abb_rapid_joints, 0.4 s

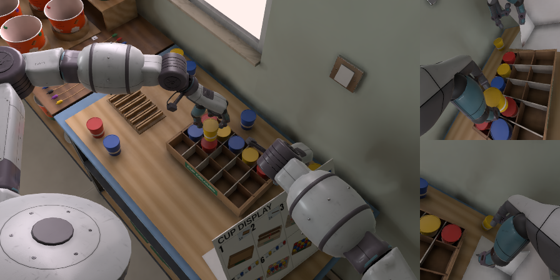R joints 149 59 -113 123 62 -80 90, 701 -265 181, 0 0 -100, 92 -39 0, 48, tips 21 11 153, 22 105 155, 9 54 93. L joints 135 42 -100 103 99 -49 -2, 748 30 171, 0 0 -100, -47 88 0, 31, tips 22 -22 153, 22 -92 154, 9 -55 82. Torso joints 330. Camera 112 -285 1169, 49 24 -84, 48 -88 2
T_ROB_R: MoveAbsJ [148.7,59.1,-112.9,123.4,62.5,-80.4,90.1], vmax, fine, tool0;
T_ROB_R: g_MoveTo 48.2;
T_ROB_R: Set_thumb [21.4,11.0,153.1];
T_ROB_R: Set_index [21.6,104.8,154.8];
T_ROB_R: Set_middle [8.5,54.4,92.9];
T_ROB_L: MoveAbsJ [134.8,42.0,-99.8,103.2,98.7,-49.0,-2.2], vmax, fine, tool0;
T_ROB_L: g_MoveTo 30.9;
T_ROB_L: Set_thumb [21.7,-22.2,153.2];
T_ROB_L: Set_index [21.8,-92.3,154.2];
T_ROB_L: Set_middle [9.0,-54.8,81.9];
Set_torso [330.4];

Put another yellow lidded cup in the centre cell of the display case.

T_ROB_R: MoveAbsJ [148.4,59.0,-113.1,123.4,62.2,-80.3,90.3], vmax, fine, tool0;
T_ROB_R: g_MoveTo 48.1;
T_ROB_R: Set_thumb [21.3,10.7,153.1];
T_ROB_R: Set_index [21.7,104.4,154.8];
T_ROB_R: Set_middle [8.5,54.4,93.1];
T_ROB_L: MoveAbsJ [134.7,37.2,-101.3,106.4,92.1,-46.4,8.3], vmax, fine, tool0;
T_ROB_L: g_MoveTo 15.8;
T_ROB_L: Set_thumb [22.3,-27.7,152.1];
T_ROB_L: Set_index [21.6,-88.1,154.1];
T_ROB_L: Set_middle [8.9,-54.8,81.7];
Set_torso [332.9];
